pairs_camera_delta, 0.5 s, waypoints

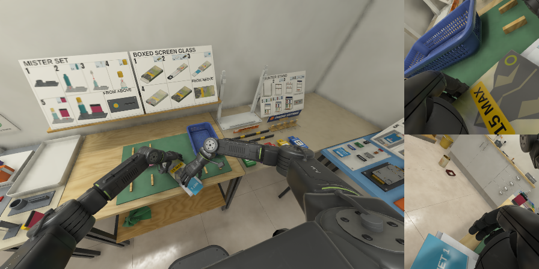R -45 218 636, -13 77 63, -79 30 -53, 66, tips 13 0 105, 18 78 106, 4 78 106, -11 79 103, -24 80 90. L -150 169 732, 0 71 71, -70 50 -51, 81, tips 13 16 101, 18 -92 103, 3 -89 105, -11 -89 102, -23 -85 87. Base. Camera 662, 0 -71 -71

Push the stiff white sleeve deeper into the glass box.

R: position x=+17 y=+3 z=-13 rotation rx=-3.9 ry=+0.0 rz=+24.4 grip=-1 thumb thumb_x=+0 thumb_y=+1 thumb_z=+0 index index_x=+0 index_y=+0 index_z=+0 middle middle_x=+0 middle_y=+0 middle_z=+0 ring ring_x=+0 ring_y=+0 ring_z=+0 little little_x=+0 little_y=+0 little_z=+0 | L: position x=+0 y=+1 z=+0 rotation rx=+0.0 ry=-0.1 rz=+0.0 grip=-3 thumb thumb_x=+0 thumb_y=-13 thumb_z=+4 index index_x=+0 index_y=+6 index_z=+2 middle middle_x=+0 middle_y=+0 middle_z=+0 ring ring_x=+0 ring_y=+2 ring_z=+1 little little_x=+0 little_y=+0 little_z=+0 | base forward=+0 left=+0 turn_left=+0.0
